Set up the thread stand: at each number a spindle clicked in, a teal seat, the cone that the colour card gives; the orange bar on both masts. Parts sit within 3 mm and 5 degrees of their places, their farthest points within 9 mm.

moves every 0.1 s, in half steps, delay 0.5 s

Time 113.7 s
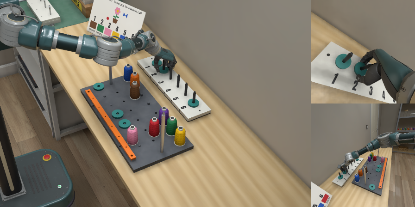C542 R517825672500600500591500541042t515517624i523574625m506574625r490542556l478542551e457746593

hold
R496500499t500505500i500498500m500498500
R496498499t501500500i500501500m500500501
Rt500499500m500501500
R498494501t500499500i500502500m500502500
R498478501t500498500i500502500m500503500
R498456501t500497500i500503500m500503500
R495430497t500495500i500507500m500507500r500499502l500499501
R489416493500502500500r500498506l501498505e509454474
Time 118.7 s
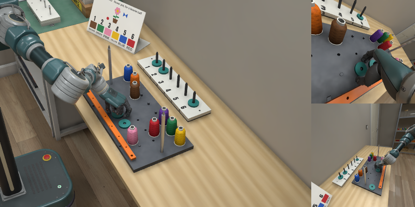C542 R467827596500600500598500481058t515510624i523583625m506583625r490540566l478540559e433736530

Rt500504500i500495500m500495500
Rt500504500i500495500m500495500
Ri500495500m500495500
Rt500499500i500495500m500501500
Ri500495500m500501500
Rt500504500i500499500m500498500
Rt501510499i500497499m500495499r500500498l501500498
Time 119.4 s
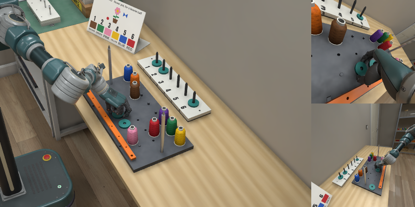C542 R467827596501600500598499481046t515516624i524578625m506577625r490540566l478540559e433736530

R496494501t501511499r500500497
R498478501i499495499m500495499l501500497
R504454507r500500497
R511432517r500500497l501500498
R529424533500498500500l500500498
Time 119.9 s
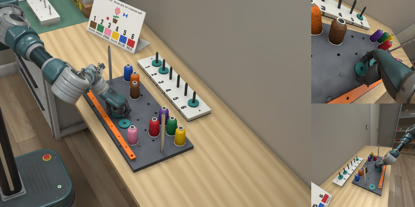C542 R467827596501600500598499481044t515516625i524575626m506576625r490540566l478540559e433736530

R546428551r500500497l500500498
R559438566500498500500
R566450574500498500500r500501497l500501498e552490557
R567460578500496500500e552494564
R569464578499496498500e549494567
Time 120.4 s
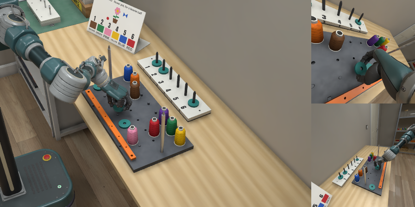C542 R469816598500600500598500481042t515518625i523575625m506575625r490540561l479540556e432733528

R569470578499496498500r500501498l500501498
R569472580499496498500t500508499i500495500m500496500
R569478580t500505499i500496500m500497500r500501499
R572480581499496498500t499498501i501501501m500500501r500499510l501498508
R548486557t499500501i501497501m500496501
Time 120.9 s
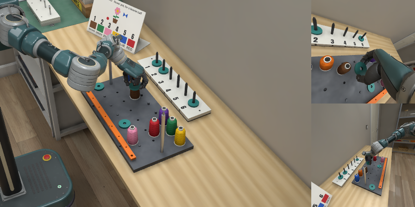C542 R486802617499600500599501483042t515518625i523575625m506575625r490541558l478541553e443731540

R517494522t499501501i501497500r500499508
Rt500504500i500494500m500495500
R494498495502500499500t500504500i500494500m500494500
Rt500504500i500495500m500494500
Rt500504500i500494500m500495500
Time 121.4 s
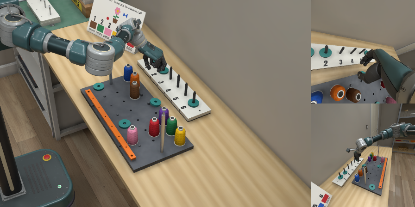C542 R506795638500600500599500487028t515527624i523569625m506570625r490540561l479540555e455731561

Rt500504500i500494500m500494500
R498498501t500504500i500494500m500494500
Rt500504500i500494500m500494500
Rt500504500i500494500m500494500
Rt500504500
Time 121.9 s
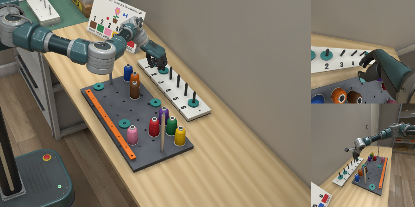C542 R506795638500600500599500487015t515531624i524561626m506561626r490540566l479539559e455731563

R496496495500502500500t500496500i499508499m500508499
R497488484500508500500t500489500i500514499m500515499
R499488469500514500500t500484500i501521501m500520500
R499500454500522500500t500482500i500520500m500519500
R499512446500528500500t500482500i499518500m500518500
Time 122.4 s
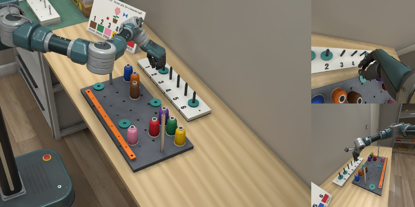C542 R507795638500600500599500487001t515537624i524553626m506553626r490540566l479539559e455731563

R499516446498530499500
R499520448498530499500m500506500
R499526448500530500500i500502500
R499532454500526500500
R499532469500516500500e496506493
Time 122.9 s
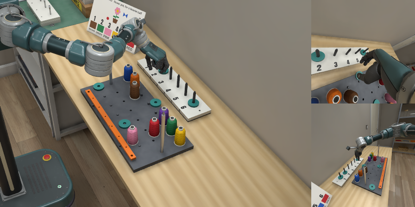C542 R507794630500600501597500474039t515520624i524574626m506575625r490540566l479539559e454731560

R497526484498508501500
R496512495
hold
hold
hold
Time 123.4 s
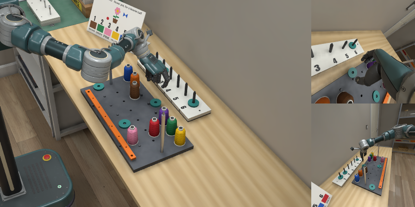C542 R507802617500600500587500450058t515510624i523583626m506583625r490540566l479539559e452734555

R498498501
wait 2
R498516501
R498536499501502498500
R498556499
R498568499500500500500
R496570501
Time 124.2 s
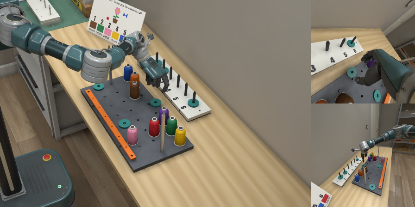C542 R507805616500600500586500449058t515510624i523583626m506583625r490540566l479539559e452734555

R498562501e504522520
R496546501
R498526501
R498512501
R498502501
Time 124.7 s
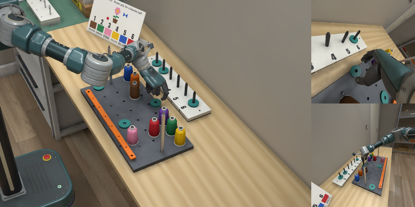C542 R507818615500600500586500448058t515510624i523583626m506583625r490540566l479539559e452739557

hold
hold
Rm500501501
hold
hold
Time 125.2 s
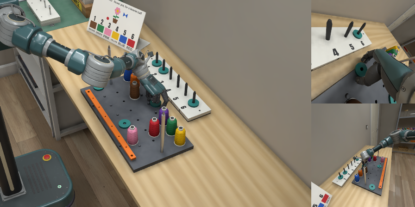C542 R508827615500600500586500448057t515510624i523583626m506583625r490540566l479539559e452743560

Rt500505500i500495500m500495501
Rm500495500
Rt500505500
Rt500504500i500495500m500495500
Rt500504500i500495500m500495500
Rt500504500i500495500m500495500
Rt500499500i500494500m501500500
Rt500502500i500498500m500499500
Rt500507499i500498499m500498499r500500499l500500499
Rt500511499i500497499m500496499r500500497l500500497
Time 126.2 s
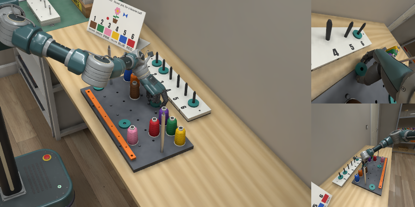C542 R508827615500600500586500448048t515515624i523577626m506578625r490540566l479539559e452743560

R496494501
R496482499t501510499i500495500r500500497
R500462506499498498500m500496500r500500497l501501498
R506442519499494498500
R512434540500490500500i499495499m500495499r500500497l501501498
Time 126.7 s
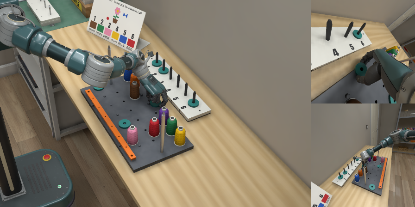C542 R508827615500600500586500448044t515515624i524573625m506576625r490540566l479539559e452743560

R522436560500484500500
R529444577500478500500r500500497l500500498e519478544
R531452585500474500500e520480553
R530458589500472500500m500496499r500501498l500500498e516488556
R530462589500472500500e516490562
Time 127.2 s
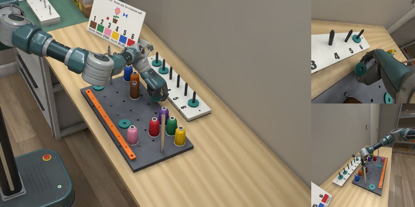C542 R509818618501600500587499451043t515517624i524573626m506576625r490540561l479540555e452741559

R532468587499472498500e512492563
R531474585501476498500t501509499r499501499l500501499e509496566
R526486574502482499500e506500563
R517500551500488500500
R509508529499492498500r500501499
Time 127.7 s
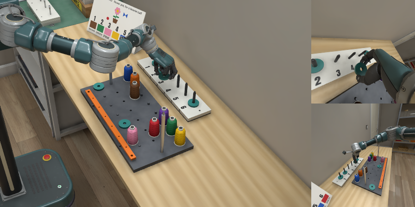C542 R517804639500600500596500471043t515517625i524573626m506575625r490541558l479540552e457736571

hold
hold
hold
hold
hold
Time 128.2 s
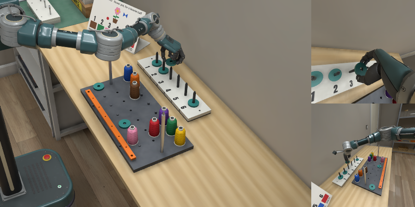C542 R524801658500600500599500489043t516516625i524573626m506575625r490542557l478541551e460735588

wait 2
R496516501
R496532501
R496536501
R498532501
R496538501
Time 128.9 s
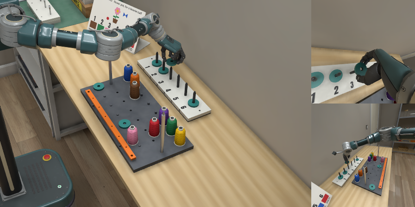C542 R525802658501600500599499490043t516516625i524573626m506575625r490542556l478541551e459736589

R496546501
R496556501e493526519
R498560501e492526521
R498550501
R496532501
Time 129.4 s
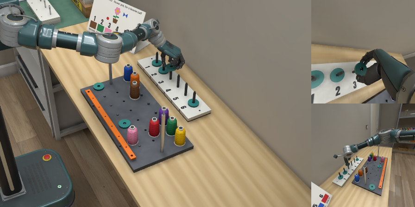C542 R525810658500600500599500490043t516516625i524573626m506575625r490542556l478541551e459739590

R496514501
hold
hold
hold
hold
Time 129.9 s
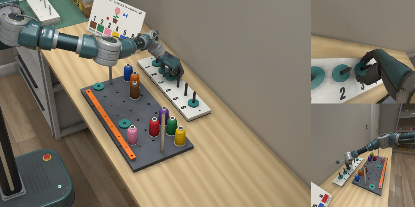C542 R525824658500600500599500489043t516516625i524573626m506575625r490542556l478541551e457746594

Rt501505500i500498500m500498500
R498498501t500501500i500500501m500499500
R498496501t500499500i500501500m500501500
R498492501t500499500i500502500m500502500
R496476501t500498500i500503500m500503500
R493456498t500497500i500503500m500503500
R486432489t500494500i500509500m500506500r500500503l500500502
R475418478t500496500r500499504l500499503e511454453
R457424461t500498500r500497505l501498506
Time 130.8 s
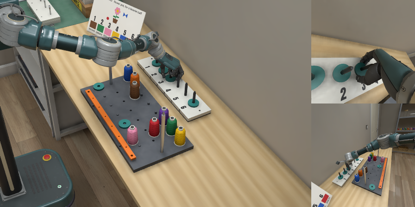C542 R525825658501600500599499490045t515515625i524574626m506576625r490542556l478541551e457747595

R438442445i500501499r500499505
R425462437501500502500r500499504l500500503
R415476438r500501503l500500502
R408484444r500500502l500500502e482484426
R405484453r500500502
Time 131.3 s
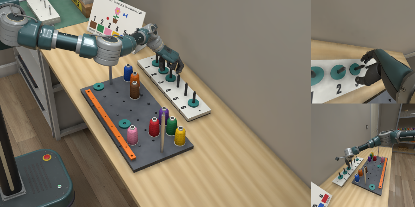C542 R522812656501600500599499490057t515510625i524582626m506582625r490542559l478541553e459740587

R399482463
R396482472499500502500
R394484481
R392484488e491500484
R393484498e499498498
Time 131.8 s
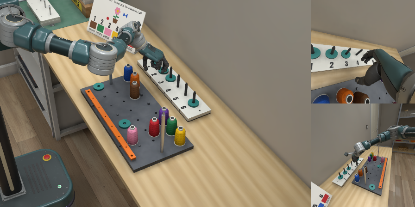C542 R503802641501600501599499490058t515510625i524583625m506583625r490540565l479540558e456734564

R394484508e508500519
R393488519
R397492526
R407516530
R423540527
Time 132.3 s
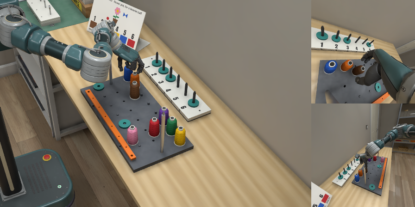C542 R476797634501600500599499489058t515510625i524583625m506583625r490540566l479540559e452733554

R451550517e504536543
R475544507
R490526501
hold
hold
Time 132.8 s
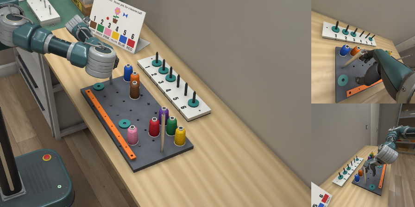C542 R449795639501600501599499489059t515510625i524583625m506583625r490540566l479540559e455737566

hold
hold
hold
R498516507
R497536509
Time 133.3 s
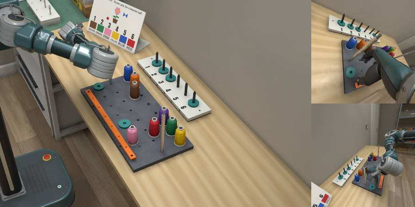C542 R442804641500600500599500489059t515510625i524583625m506583625r490540566l479540559e456744572

R494556508
R495568504e492530507
R496572501e491528505
R498564501e490526503
R498548499e492520502
R496530501
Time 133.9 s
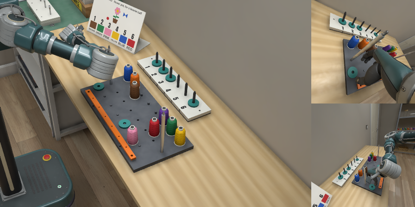C542 R442810642500600500599500489059t515510625i524583625m506583625r490540566l479540559e455746573

R496512501
R498502501
hold
hold
hold
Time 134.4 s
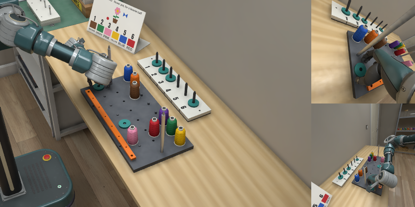C542 R442826642500600500599500489059t515510625i524583625m506583625r490540566l479540559e453753575

Rt500504500i500495500m500495500
hold
Rt500504500i500495500m500495500
Rt500504499i500495500m500495500
Ri500495500m500495500
Rt500504500i500495500m500495500
Rt500499500i500495500m500501500
Ri500495500m500501500
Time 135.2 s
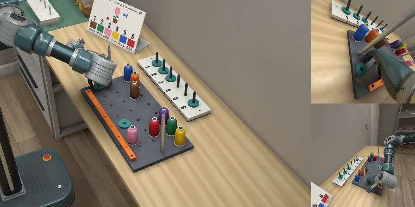C542 R442827642500600500599500490052t515513625i524579625m506580625r490540566l479540559e453754575

Rt500504500i499500500m500499500
Rt500510499i499499499m500496499r500500498l500500499
Rt501512499i499498499m500495499r500500497l501500497
Ri500496499m500495499
R498492501t500508499i500495500r500500497
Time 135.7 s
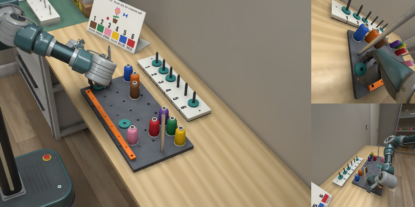C542 R442827642500600500599500490045t515514624i524573625m506576625r490540566l479540559e453754575

R498478501r500500497l500500498
R498456501l500500498
R496434501r500500497l500500498
R506418498l500501498e511456486
R522412489r500501497l500501498e510442472
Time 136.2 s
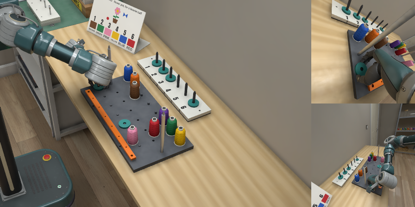C542 R442827642500600500599500490043t515517624i524574625m506576625r490540563l479540557e453754575

R543426477
R566452464t501509499l500501498
R584474459r499501499
R592488460
R595492468e479468444
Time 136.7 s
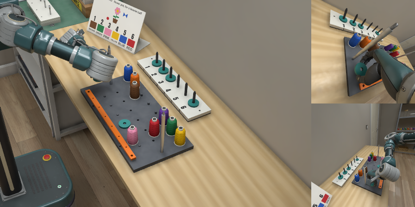C542 R444811641500600500599500490043t515516624i524573626m506576625r490540559l479540554e455748573

R597492475r500501499
R598492486
R600492491
R602492499
R600492506e510492520
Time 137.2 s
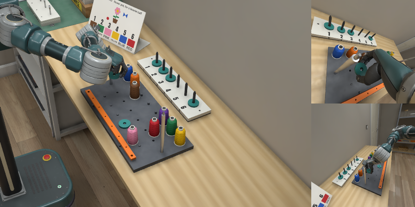C542 R464802631500600500599500490043t515516624i524573626m506575625r490541557l478542551e452736555

R598492515e516494533
R599492523e522496546
R595492532e525498557
R594490541
R587494547
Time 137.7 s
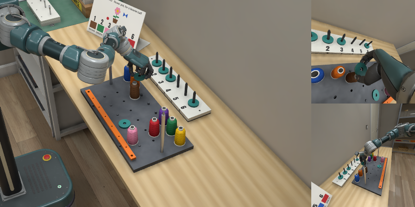C542 R492800628500600500599500490043t515516624i524573626m506575625r490542556l478542551e450732551

R582500551
R567510545
R542522529
R519522515
R504510507
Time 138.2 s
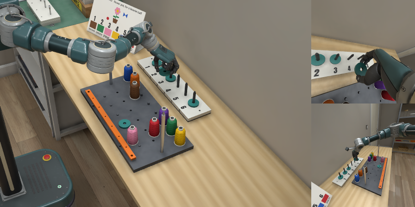C542 R519798636499600500599501490043t515516624i524573626m506575625r490542556l478542551e456730564

hold
hold
hold
hold
hold
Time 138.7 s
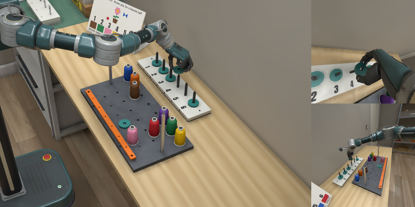C542 R533802644499600500599501490043t515516624i524573626m506575625r490542556l478542551e459734579

hold
R498516501
R499532502e500512515
R499536502
R498530501
R496538499
R496546501
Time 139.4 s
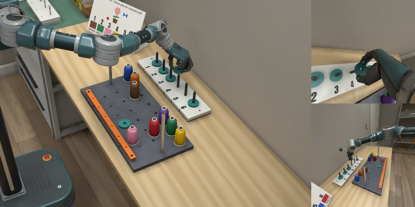C542 R533802644500600500599500490043t515516624i524573626m506575625r490542556l478542551e459735580

R498556501
R498560501
R496550501
R496532501
R496514501
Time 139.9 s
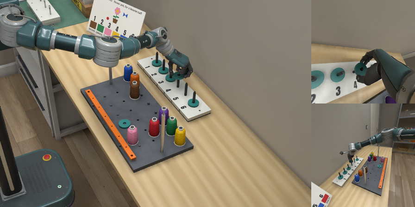C542 R533811644500600500599500490043t515516624i524573626m506575625r490542556l478542551e459739582

hold
hold
hold
hold
Rt500504500i500498500m500498500
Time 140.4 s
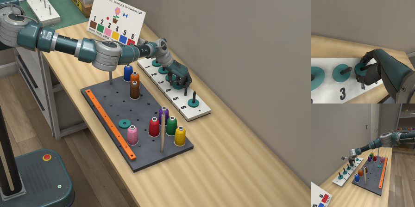C542 R533825644500600500599500489043t515516624i524573626m506575625r490542556l478542551e457746586

R496498499t500501500i500500501m500499500
Rt500499500i500501500m500501500e501494504
R498494501t500499500i500502500m500502500
R498478501t500498500i500503500m500503500
R496456499t500497500i500503500m500503500
R486434487500502500500t500495500i500509500m500505500r500500503l500499501
R473422473t500497500r500499504l501498505
R455428455500504500500m500503500r500497505l500499504e497458426
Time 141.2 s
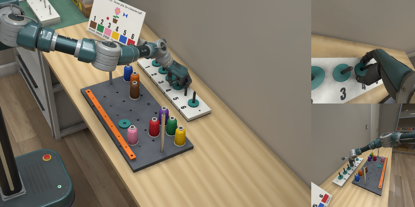C542 R533825644500600500599500490045t515515625i524573626m506576625r490542556l478542551e457746587

R439444441500504500500r500499506l500499503e490462415
R430462431500506500500m500501500l500500502
R428472427501506502500r500501503
R426482426499506502500r500500502l501500502
R426488426499506502500
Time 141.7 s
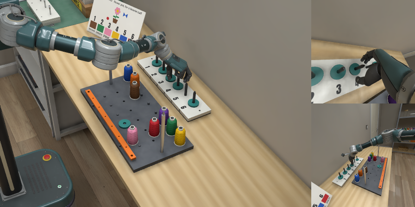C542 R530813641500600500599500489056t515511625i524582626m506582625r490542559l478540553e458739579

R424492427499508502500l500500502e458488423
R423494425500508500500r500500501e452486422
R423496425500508500500e449486427
R425498424499506502500
R426498426499506502500l501499501
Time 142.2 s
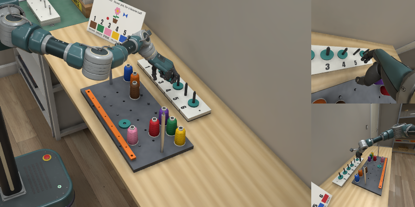C542 R513802623501600500599499484058t515510624i524584626m506583625r490541565l478540557e452732554

R426500426501506502500
R429504429500506500500
R433508434500506500500
R448514451
R466518468
